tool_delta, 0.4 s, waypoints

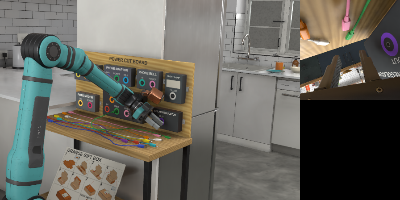R 59 481 1767, 79 57 -25, 41 -17 90, 35. Camera 545, 1 20 98, 100 -4 0

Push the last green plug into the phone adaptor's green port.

R513505559499500499500
